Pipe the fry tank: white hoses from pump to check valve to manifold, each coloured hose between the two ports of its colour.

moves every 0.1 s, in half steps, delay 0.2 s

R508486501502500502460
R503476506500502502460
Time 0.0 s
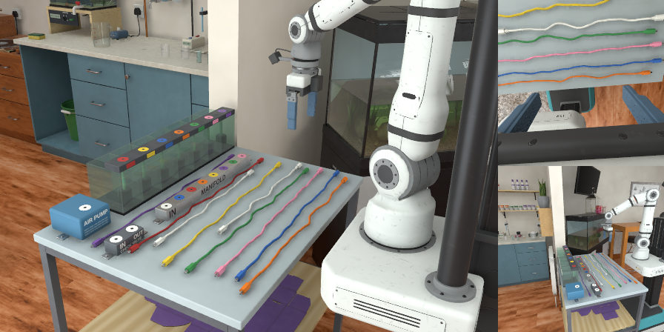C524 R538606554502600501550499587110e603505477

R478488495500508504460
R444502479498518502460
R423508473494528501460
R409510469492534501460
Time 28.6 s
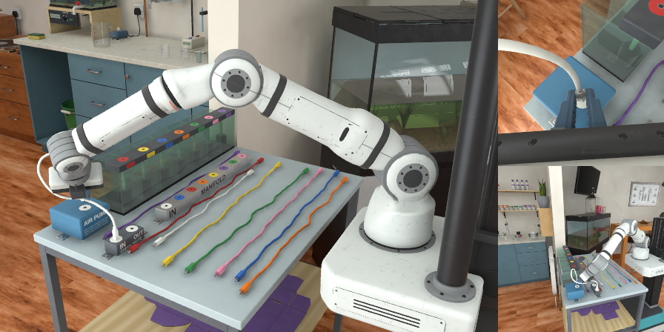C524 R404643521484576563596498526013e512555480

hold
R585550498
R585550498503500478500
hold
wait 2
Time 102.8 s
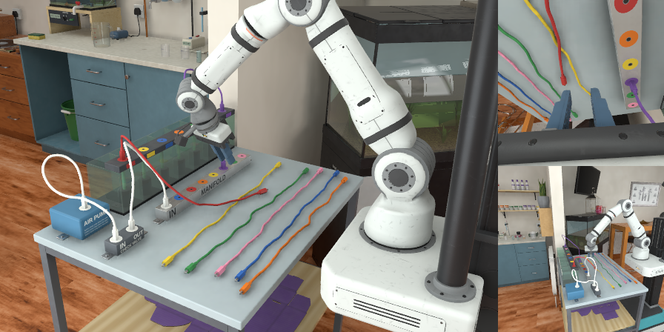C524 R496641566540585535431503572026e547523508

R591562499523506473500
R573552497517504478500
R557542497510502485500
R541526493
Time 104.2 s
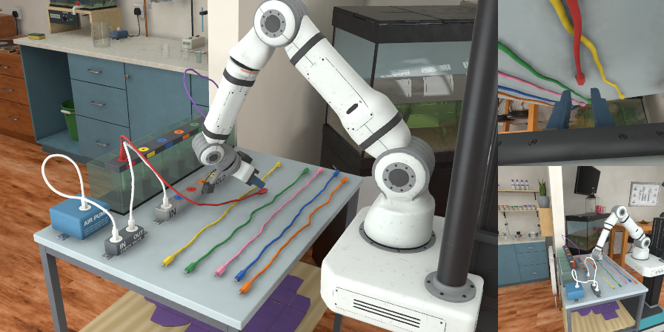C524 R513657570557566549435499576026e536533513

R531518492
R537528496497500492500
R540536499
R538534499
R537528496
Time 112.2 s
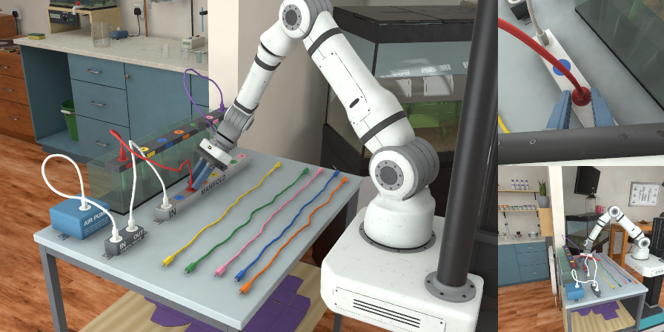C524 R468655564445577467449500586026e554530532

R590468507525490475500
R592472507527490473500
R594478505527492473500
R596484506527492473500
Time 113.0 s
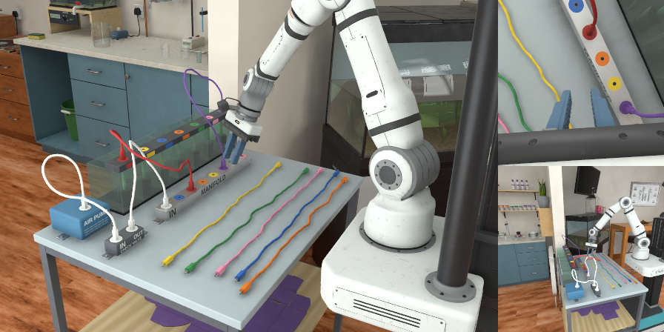C524 R497640573472596497438484577026e572514515

R600506508528492471500
R600506510528492471500
R599506514526492471500
R597504518526492471500
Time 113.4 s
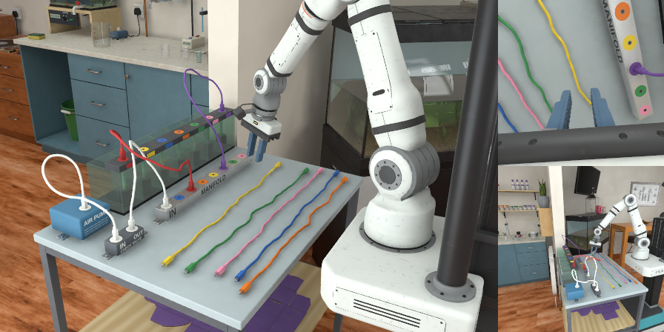C524 R514640577489598515431481570026e577511509

R596502522528492471500
R596504526528492469500
R597508532528494469500
R600512538528494469500
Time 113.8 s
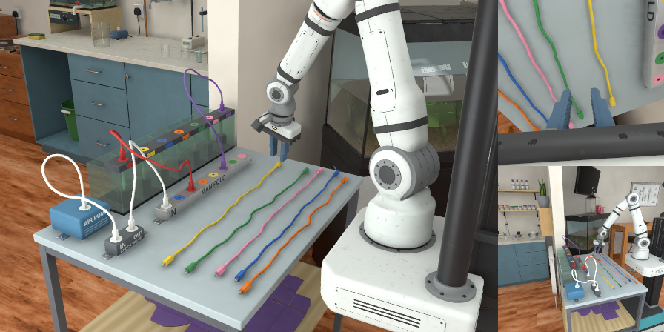C524 R532640580506594533424483562026e580510506

R603518547528492469500
R607526551528492467500
R606536555528492467500
R600542556528490469500
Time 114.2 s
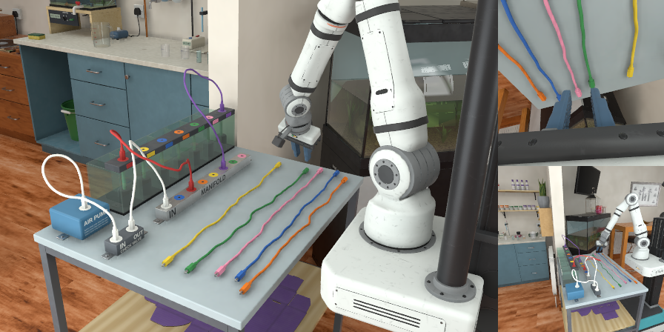C524 R551643588522584549418489556026e579512512

R588546553524490471500
R577546548521492474500
R558542537514494482500
R541534527
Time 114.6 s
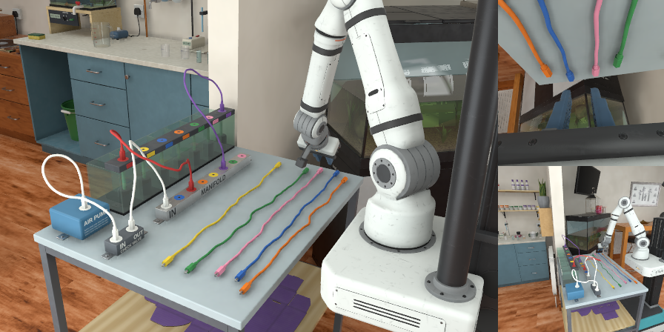C524 R568651597534570563413498550026e574520529

R524520515
hold
R507502505
hold
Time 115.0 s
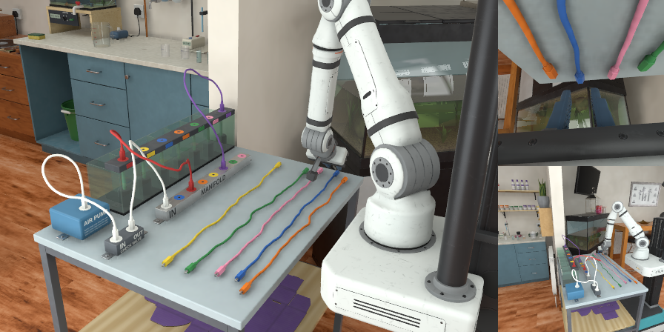C524 R574657601537565566413500548026e573524536

hold
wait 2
R511502505
R513502506
hold
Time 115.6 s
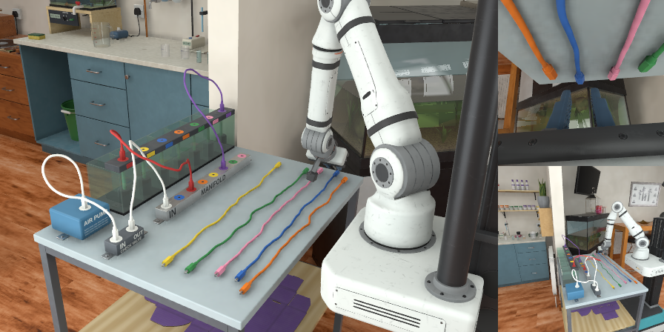C524 R573657601537565566412500548026e573524536

hold
hold
R511512509
R514524516502498498500
R516532520
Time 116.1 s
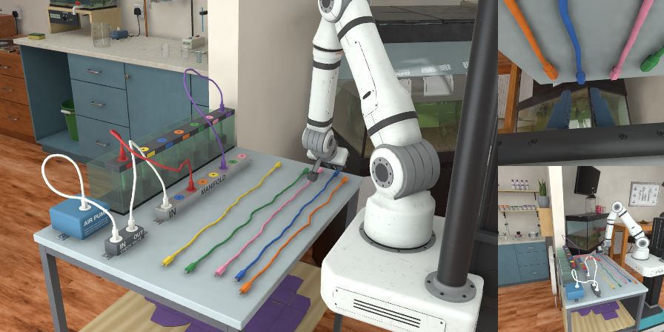C524 R574657602537565566413500548026e573525537

R516530518
R516524516
R514518514
R511512509
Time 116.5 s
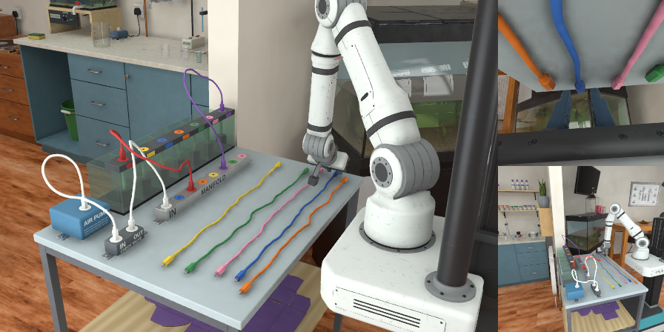C524 R575663604537565566413500549026e572530543

hold
hold
R510500503502498498475
hold
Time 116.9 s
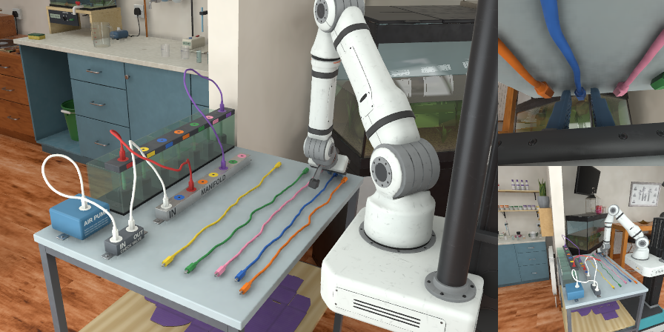C524 R576664606537565566413500549026e572531545

R508502503
hold
hold
hold
hold
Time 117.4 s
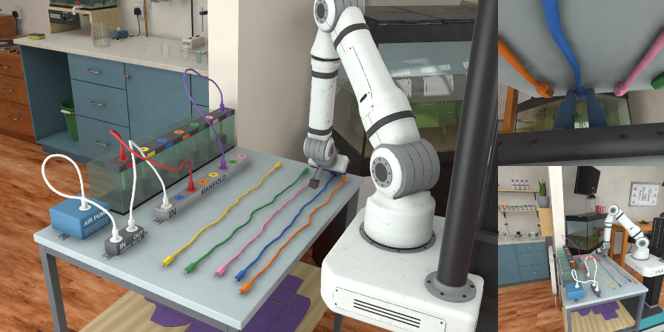C524 R576664606537564567413500549014e571531545

hold
R502478502502498502500
R492452499502500504500
R475426493498504514500
R458418485493510523500
R442416483492512531500
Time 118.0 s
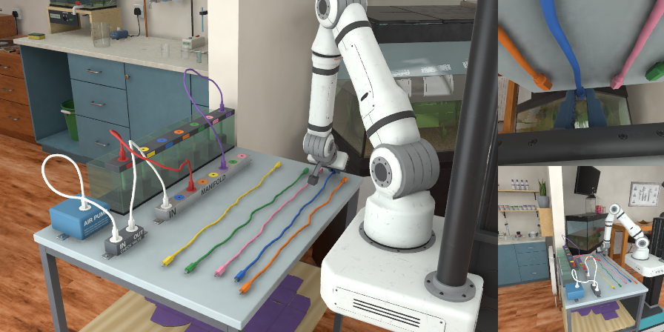C524 R574658605537566566413498550014e574524536

R432420480490514535500
R422426477490514535500
R415432474488514535500
R409442469488514535500
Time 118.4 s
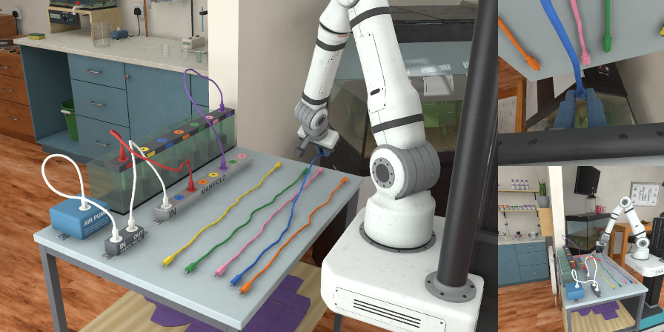C524 R560642600527577558421484559014e581512515

R405448468486516535500
R401456470484516534500
R401460470482514534500
R401466468480514534500
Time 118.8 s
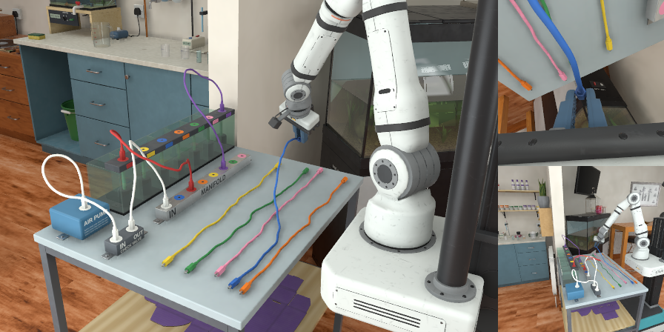C524 R540630594513586549432472568014e584508503

R399468466480514534500
R396468463478514532500
R396468463478514532500
R398470463476514531500
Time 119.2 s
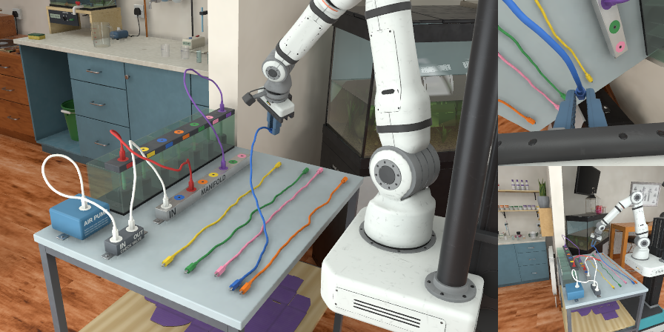C524 R518622588495592538447466577014e583508501

R400472464476514531500
R401474466474514529500
R403480470475516527500
R402490474473516527500
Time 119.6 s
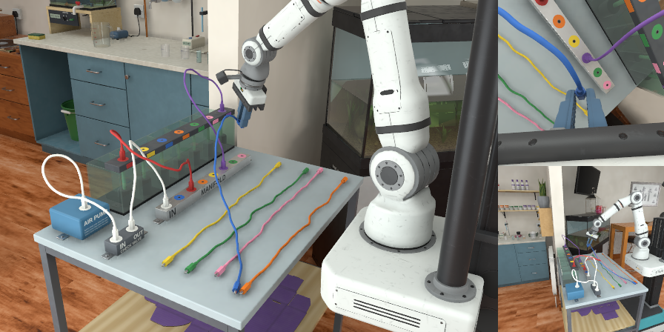C524 R495615583477594526462467587014e579509502

R404502478471516527500
R409516483471514527500
R415528488469516524500
R425540491469516522500
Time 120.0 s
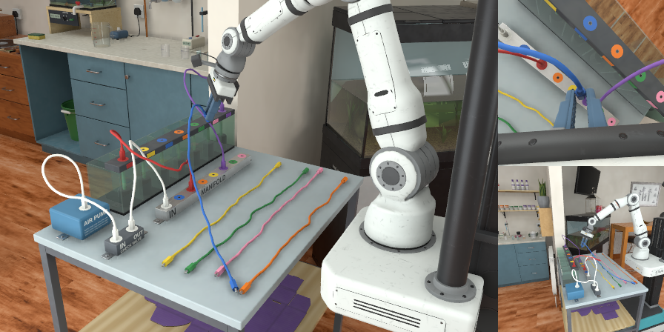C524 R471611581461591514478476595014e570513508

R437550488467516520500
R458560485470516518500
R478564483470514515500
R498570480475510509500
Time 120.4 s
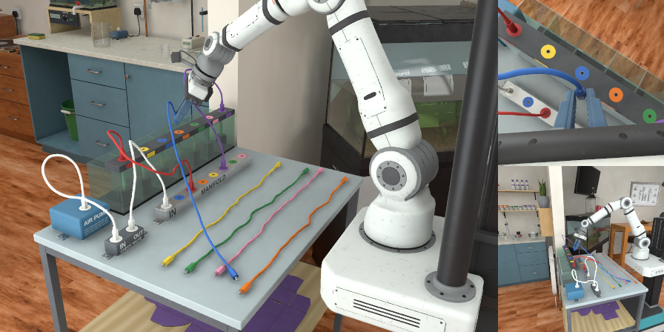C524 R451615583445584505492489599014e560520517

R511570475481506504500
R524556471
hold
R536532470491500495500
